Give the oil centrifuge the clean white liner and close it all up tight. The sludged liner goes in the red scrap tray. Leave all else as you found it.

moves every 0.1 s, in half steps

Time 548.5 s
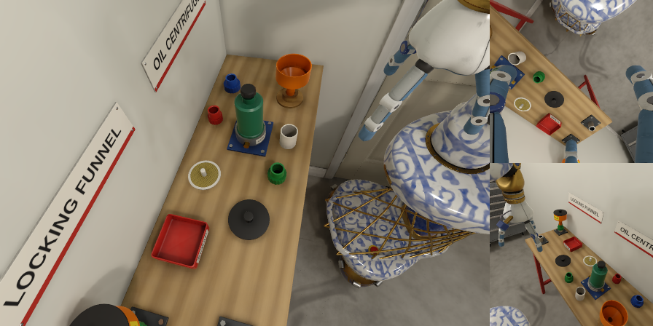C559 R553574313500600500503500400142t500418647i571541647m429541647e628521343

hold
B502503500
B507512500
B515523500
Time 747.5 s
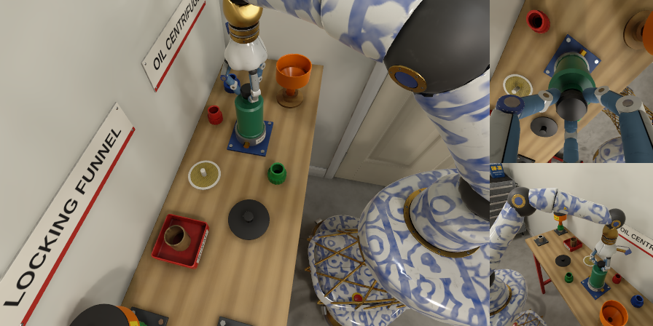C559 R493618370500600500597500475032t500476646i521512646m479512646e543544307

R500496500500604500500t500515494i480490491m519489491
R500496500500578500500t500505498i493496497m507496497
R500498500500550500500t500499500i501500500m499500500
R500498500500526500500t500499500i501500500m499500500
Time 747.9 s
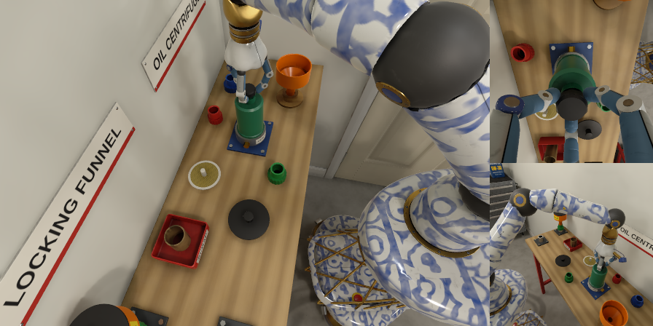C559 R493618370499600500566500425035t500475646i523513647m478512646e540546304

R500498500500504500500t500498500i501501500m498500500
R500498500500458500500t500498500m498500500
R500500500500412500500t500494500i504503500m495503500
R500500500500392500500t500493500i506504499m495504500
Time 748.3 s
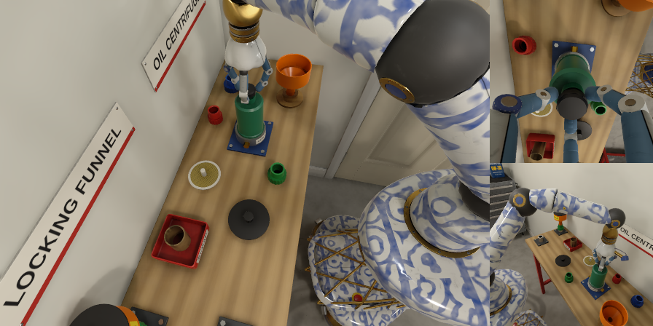C559 R493618370499600500585501447041t500472646i525514647m475513647e542545306

R500500500500390500500
R500498500500390500500i503502500m497502500
R502500500500388500500
R500500500500388500500
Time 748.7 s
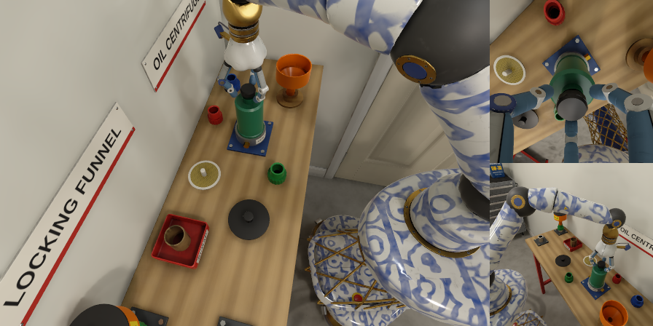C559 R493618370500600500596500527052t500466646i530518646m471517647e545542309

R500500500500390502500
R500498500500390502500i500499500
R502498500500388500500
R500500500500388500500
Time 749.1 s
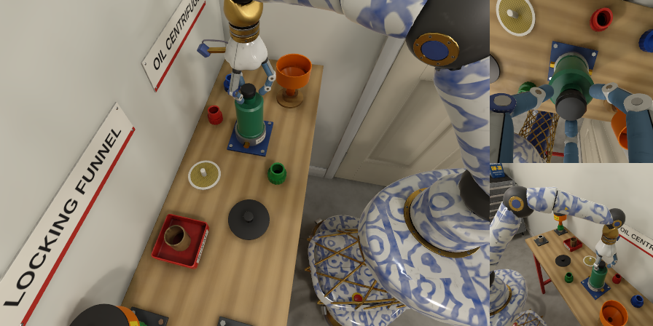C559 R493618370499600500545500590052t500466646i530517647m470517647e549540313

R500500500500390500500
R502500500500390500500
R500500500500390500500
R500500502500390500500
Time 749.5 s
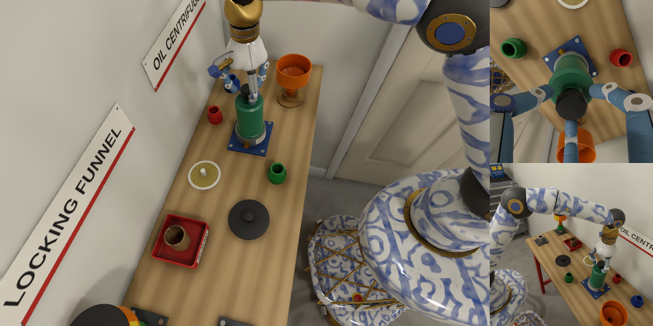C559 R493618370499600500464500593052t500466646i530517647m470517647e552539316

R500500500500388500500
R500500500500388500500
R500500500500388500500
R500500500500390500500
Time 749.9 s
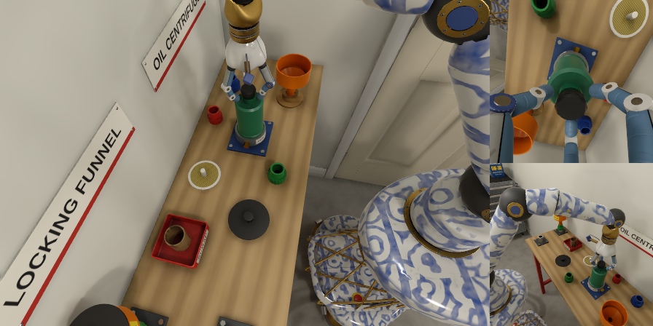C559 R493618370499600500406499535052t500466646i530517647m470517647e555538320

R502500500500390500500
R500500500500390500500
R500498500500390500500
R500498500500388500500
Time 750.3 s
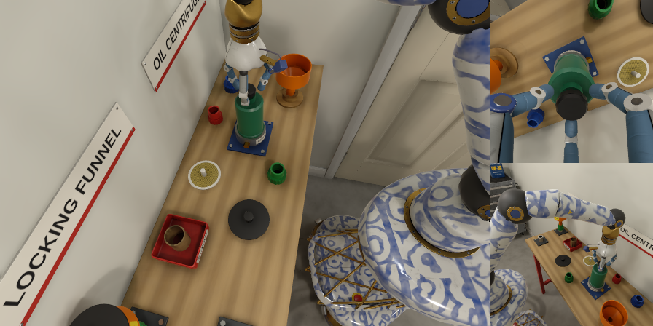C559 R493618370499600500411499455052t500466646i530517647m470517647e558538323

R500500500500388500500
R500500500500390500500
R500500500500390500500t500502500i497499500m503499500
R500500500500388500500t500507500i493496500m508496500
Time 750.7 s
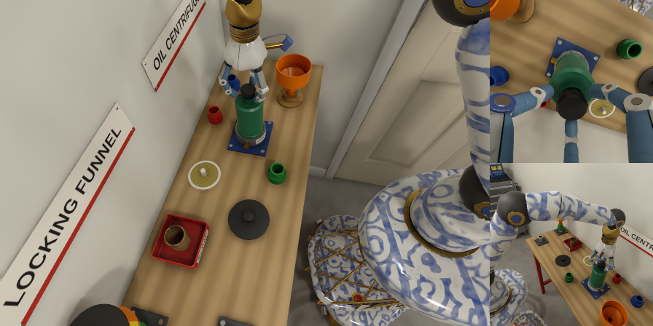C559 R493618370499600500463499407052t500466646i530517647m470517647e560538326

R500500500500396500500t500511500i489494500m510494500
R502500500500436500500t500502500i497498499m503498499
R502500500500478500500t500508497i488493495m512493495
Rt500514494i481489490m520490490
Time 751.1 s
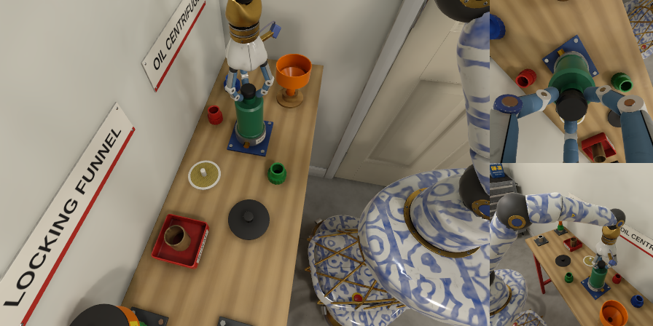C559 R493618370499600500523500403036t500474646i522513646m477512646e561538328

Rt500516493i479488489m522488488
R500498500500508500500
R500498500500544500500i480488489m522488488
R500498500500586500500t500515494i479488489
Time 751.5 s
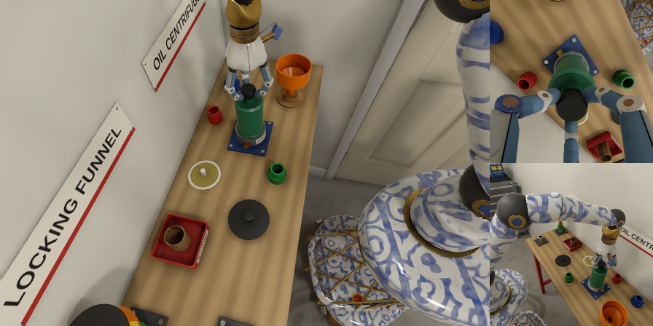C559 R493618370499600500509500400033t500476645i522512645m479512646e561538328

R500498500500604500500t500516493i477488487m523487487
R500498500500608500500t500517493i476487487m523486487
R500498500500608500500
R500498500500608500500i476488487
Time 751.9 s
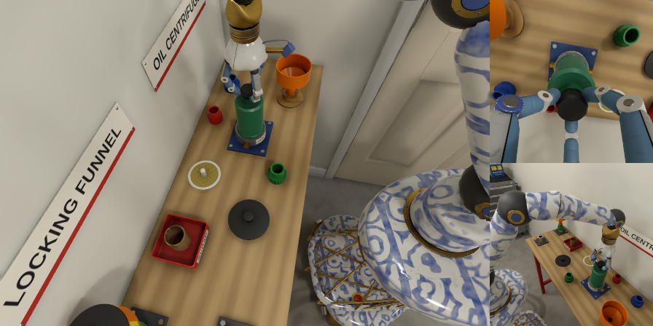C559 R493618370499600500435499424033t500476645i522512645m479512646e559538325

R500498500500608500500
R500498500500608500500
R500498500500608500500e484500480
R500498500500608500500
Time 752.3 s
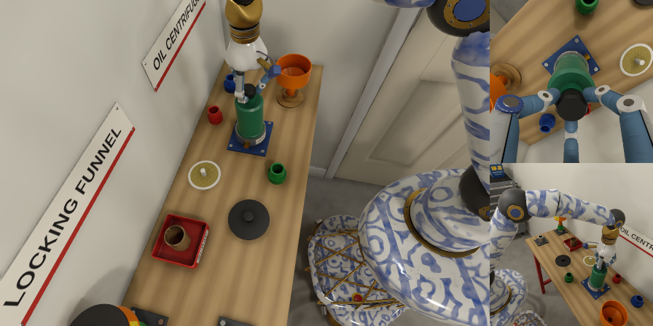C559 R493618370499600500400499494033t500476645i522512645m479512645e556538321

R500498500500608500500
R500498502500608500500
R500498500500608500500
R500498500500608500500
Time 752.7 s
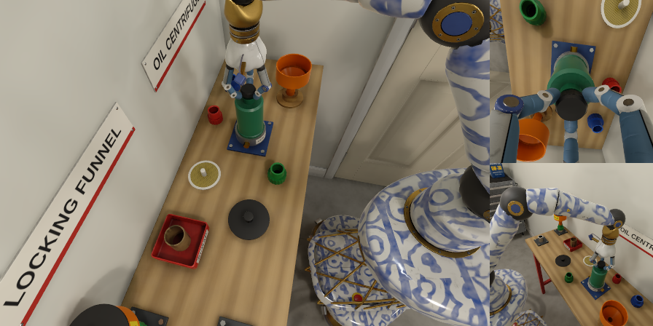C559 R493618370499600500427500568033t500476645i522512645m479512645e553538318

R500498500500608500500
R500498500500608500500t500517492i475489487
R500498500500608500500
R500498500500608500500
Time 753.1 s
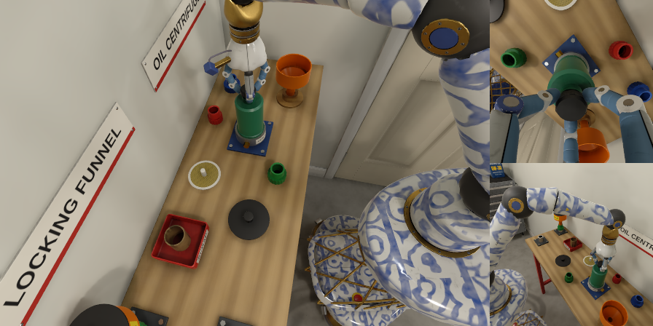C559 R493618370499600499499501600033t500476645i521512645m479511646e550539314

R500498500502608500500
R500498500502608500500
R500498500500610500500
R500498500500610500500
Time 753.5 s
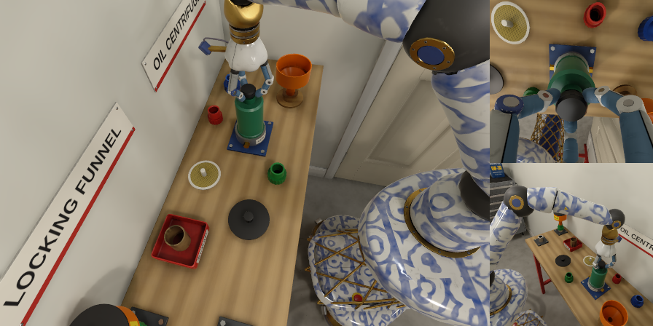C559 R493619370499600500572501569033t500476645i521512645m478511646e547541311

R500498500500608500500
R500496500500606500500
R500496500500608500500
R500498500500608500500
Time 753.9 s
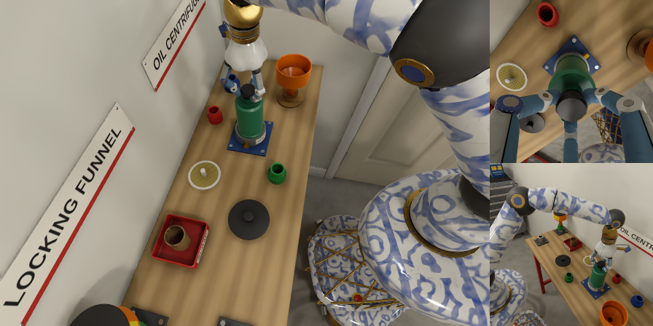C559 R493619370499600500600501495033t500476645i521512645m478511646e544543307

R500498500500608500500
R500496500500604500500t500513495i481491491m518490491
R498496500500578500500t500504499i493497498m507496498
R498498500500550500500t500499500i501500500m499500500
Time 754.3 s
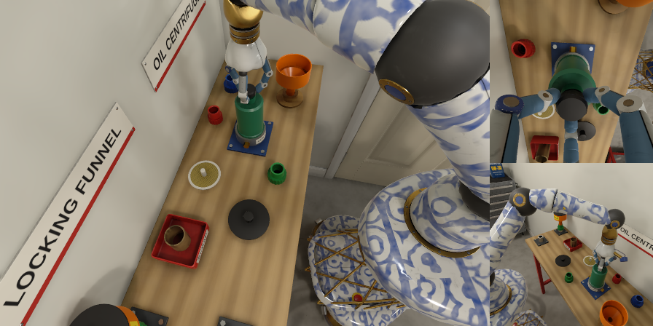C559 R493619370499600500572501430033t500476646i522513646m478512646e541545304

R500498500500526500500t500499500i501500500m499500500
R500498500500504500500t500498499i501501499m498500499
R500498500500458500500t500498499m498500499
R500500500500412500500t500494500i504503500m494503500e510492510
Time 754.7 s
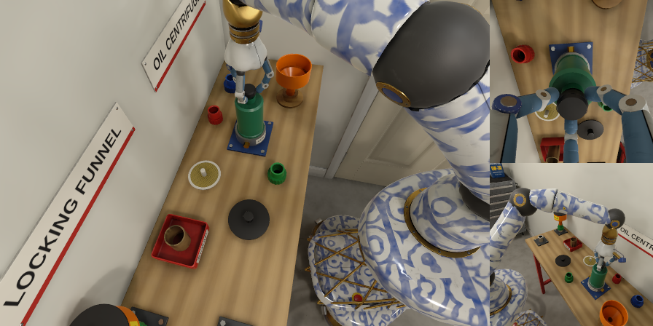C559 R493618370499600500573501431038t500473645i524514646m476513646e541545305

R502500500500392500500t500494501i505503500
R500500500500390500500t500495501i505503500
R502500500500390500500t500497501i503501500m498502500
R500500500500390500500
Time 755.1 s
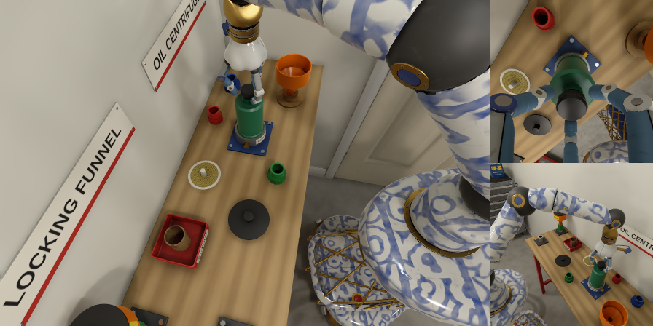C559 R493618370499600500600501506050t500467646i529517646m471516646e544543308

R500500500500390500500
R500500500502390500500
R502500500502390500500
R502498500500388500500
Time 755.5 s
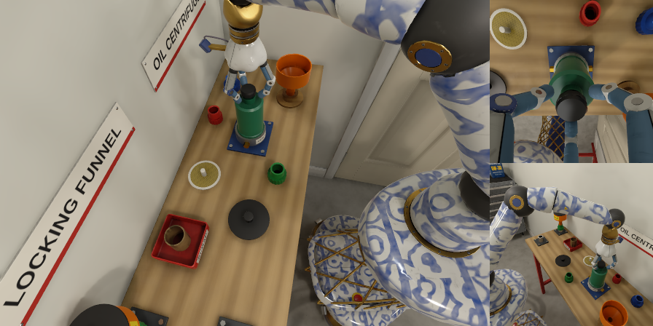C559 R493618370499600500563500578051t500467646i529517646m471517646e548540311

R500498502500388500500
R500500502500390500500
R500500500500390500500
R500500500500390500500
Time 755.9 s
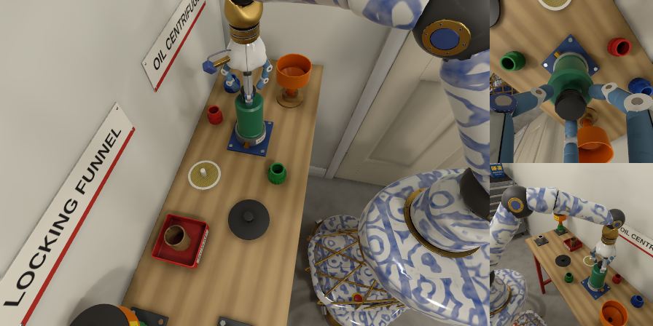C559 R493618370499600500485500599051t500467646i529517646m471517646e551539315

R500500500500390500500
R500500500500390500500
R500500500500390500500
R500500500500390500500
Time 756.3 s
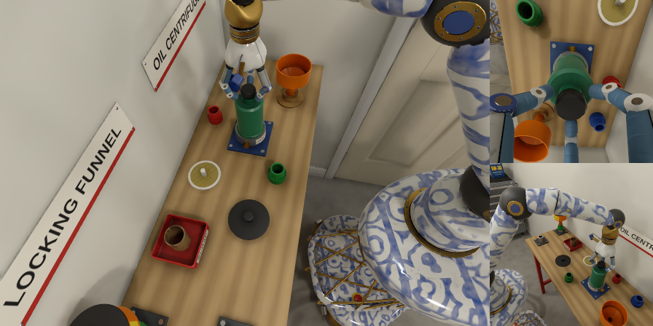C559 R493618370499600500417499556051t500467646i529517646m471517646e554538318

R500500500500388498500
R500498500500388498500t500502500i499500500m502499500
R502500500500390500500t500508500i494497500m507496500
R502500500500398500500t500511500i491495500m510495500
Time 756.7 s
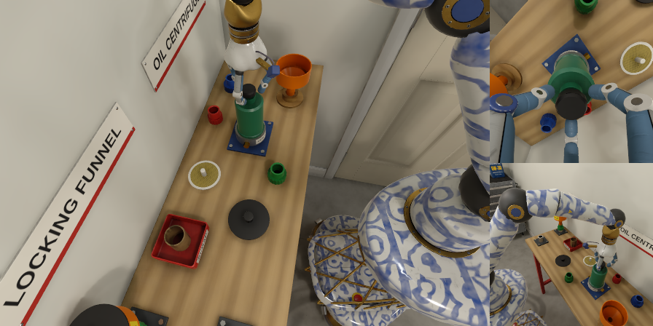C559 R493618370499600500403499476047t500469646i528516646m473516646e557538322

R500500500500436500500t500505500i491495500
Rt500505500i497498500m504498500
R500500500500496500500t500504498i496497498m505498498
R500500500t500512495i487492494m514493494
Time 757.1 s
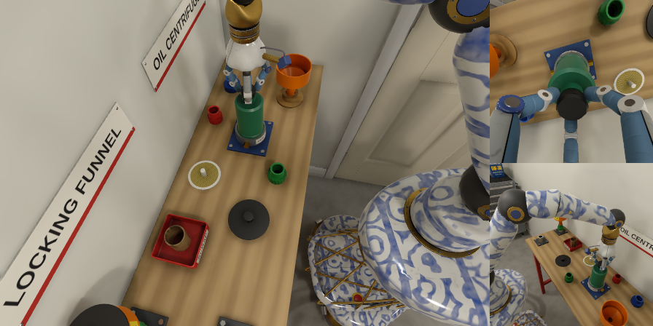C559 R493618370499600500414499449036t500475647i523514647m477512647e557538323

Rt500518492i479487489m522489489
R500500500500508500500t500518492i478486488m522488488
R500498500500540500500m522488488
R500498498500576500500t500518492i478487488
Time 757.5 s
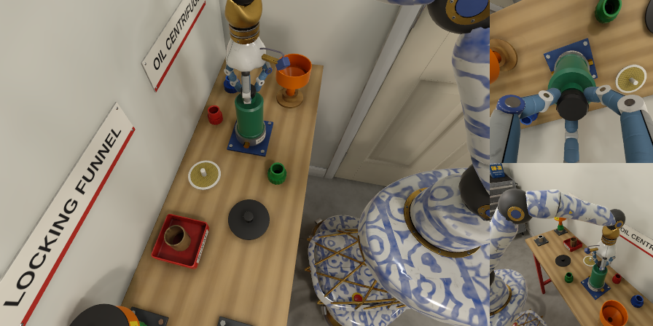C559 R493618370499600500408500460033t500476646i523513646m479512646e557538322

R500498498500594500500i477487488m522487488
R500498500500596500500t500519491i476486487m523487487
R498498500500596500500
R498498500500596500500
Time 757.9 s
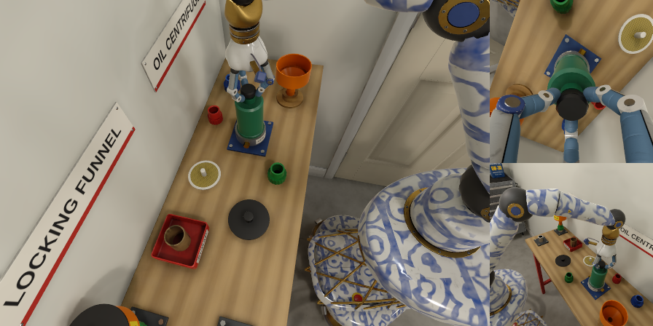C559 R493618370500600500404500530033t500476646i523512646m479512646e555538320

R498498500500596500500
R498498500500596502500
R498498500500596502500
R498498500500596500500
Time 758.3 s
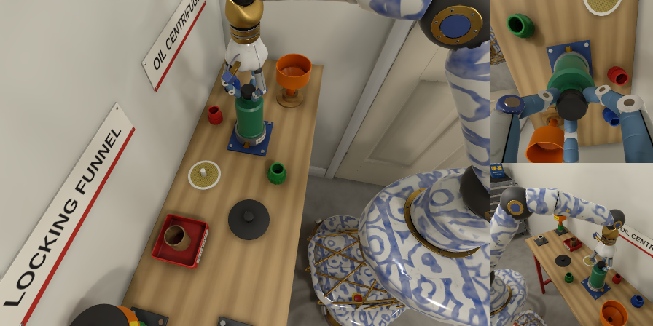C559 R493619370499600500448500585033t500476646i522512646m479511646e553539317

R498496500500596500500
R498496500500596500500
R498498500500596500500
R498496502502592500500
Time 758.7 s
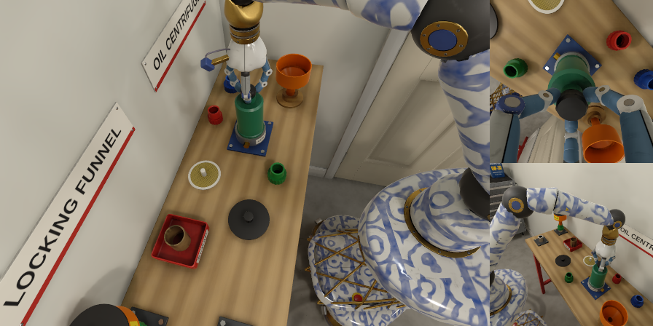C559 R493619370500600499517501599033t500476646i522512646m479512646e550540314

R498496502502570500500
R498496502500548500500
R498496502500538502500
R498496502502536500500
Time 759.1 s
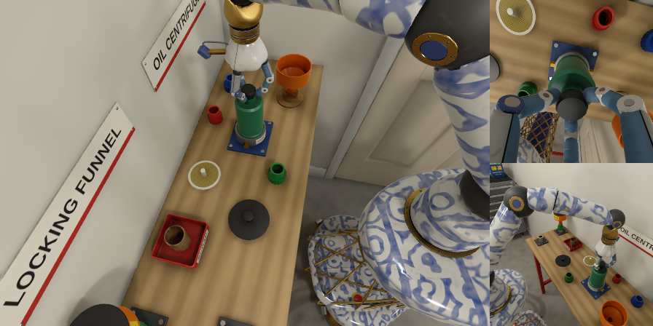C559 R493619370499600499556501583033t500476646i522513646m479512646e549540312

R498496502500536500500
R498496502500536500500
R500496502500536500500
R500496502502534500500e492504490
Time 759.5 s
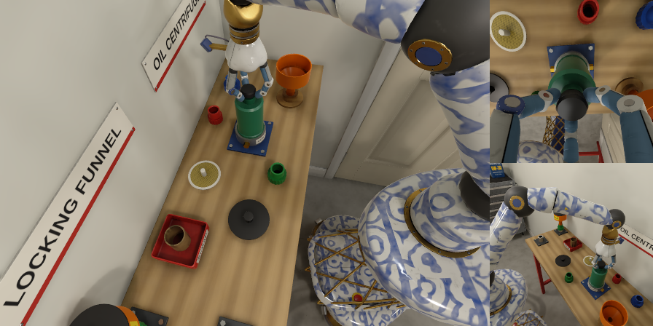C559 R493619369500600499574501567033t500476646i522513646m479512646e547541311

R498496502502534500500
R500496502500536500500
R500496502500536502500
R498496504500536502500m522484487
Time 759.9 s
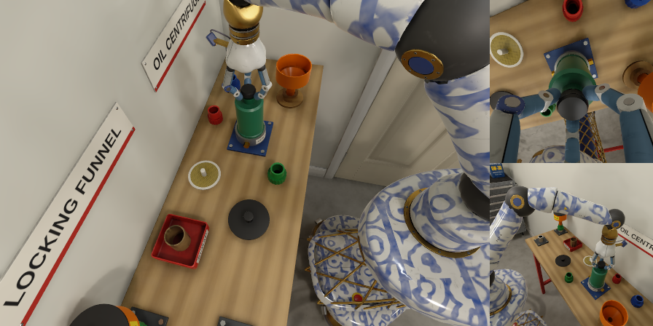C559 R493619369499600500590501543034t500476646i524510646m480514646e546542309

R500496504500536500500i474490487m521483487
R500496504500534500500i472491486
R500496502502526500500i472494486m520481486
R500496502502518500500m519479486
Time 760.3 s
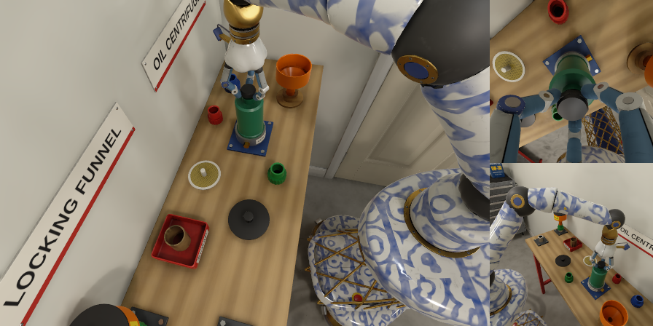C559 R493619369499600500598501521033t500477646i525508646m482516646e545542308

R500496502500514500500i471495486m518477486
R500496502500514500500
R500496502500514500500i471496487m517476486
R500496502500514500500
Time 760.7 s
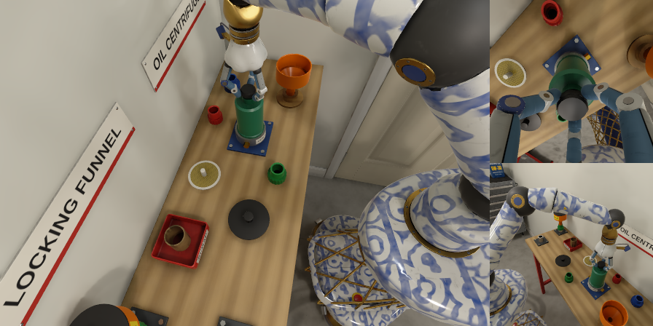C559 R493619370499600500599501511033t500477646i524509646m482516646e545542308

R500496502500514500500i471497486m517475485
R500496502500514500500
R500496502500514500500i470498486m517474485
R500496500500514500500
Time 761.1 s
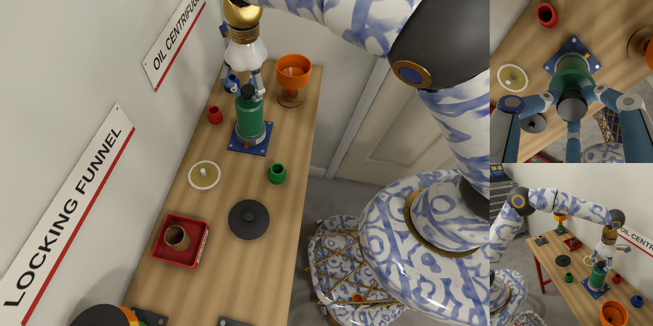C559 R493619370499600500600501502033t500477646i523510645m480515646e544543308

R500496500500514500500
R500498500500514500500
R500500500500500500500
Rt501518492i471498487m517475485
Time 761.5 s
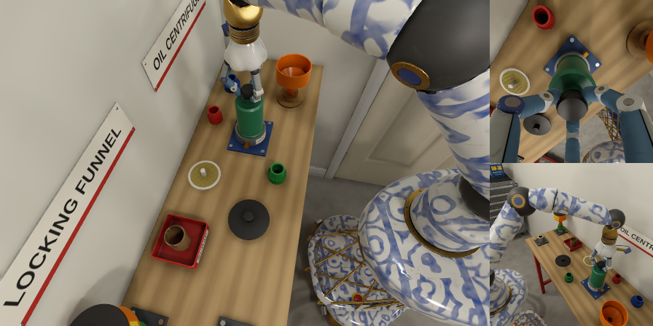C559 R493619370499600499600501498033t500477646i523511646m480514646e544543308

hold
hold
hold
R500498500500488500500t501517493i475493488m520480486
R500498500500472500500t500508497i489497496m509491495
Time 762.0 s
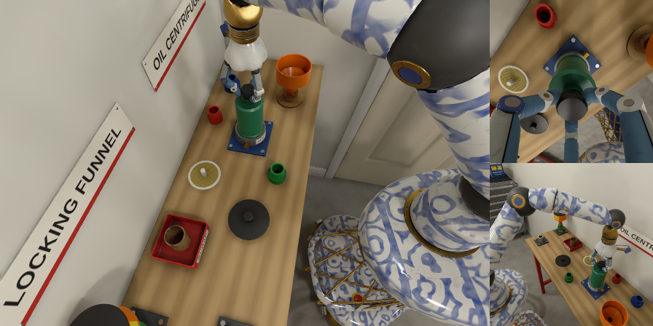C559 R493619370499600499600501503033t500477646i521513646m478512646e544543308

R500500500500470500500t500499500i500499500m500501500
R500496498500476500500i501499500
R502482498500486500500t500499500i502499500m501502500
R504462498t500499500i502499500m501502500
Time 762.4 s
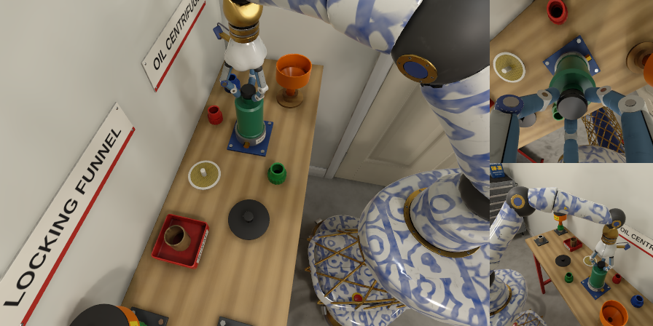C559 R493617370499600499598501522038t500474646i523514646m476513647e545542309

R508436496t500498499i502500499m498502499
R514420490500500500500t500491500i508504500m492504500
R526418480t500485500i512507500m488507500
R536424472t500486501i511507501m488506501
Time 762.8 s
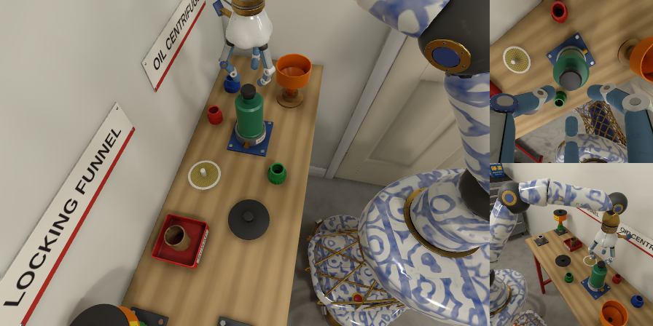C559 R496602367499600500598501522052t500466646i530517646m471517646e551537307

R544440469
R546456467m496502500
R540474470i502501500
R530486478
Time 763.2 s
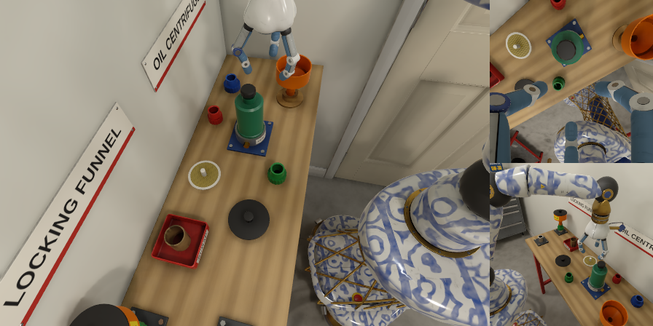C559 R505591361499600500598501522068t500458647i536521647m463521647e562530302

R514494488
hold
hold
hold
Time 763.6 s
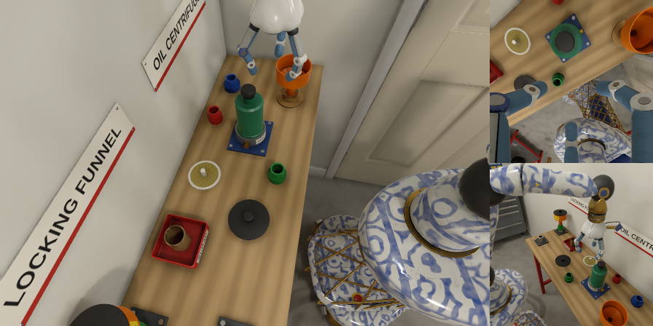C559 R507591359499600500598501522069t500458647i537521647m463521647e564529301

hold
hold
hold
hold
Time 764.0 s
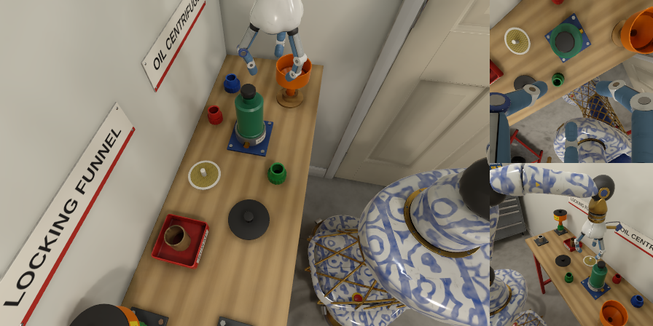C559 R507591359499600500598501522069t500458647i537521647m463521647e564529301

hold
hold
hold
hold
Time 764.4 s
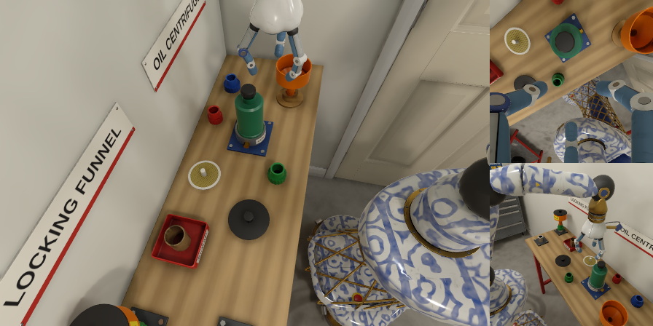C559 R507591359499600500598501522069t500458647i537521647m463521647e564529301

done
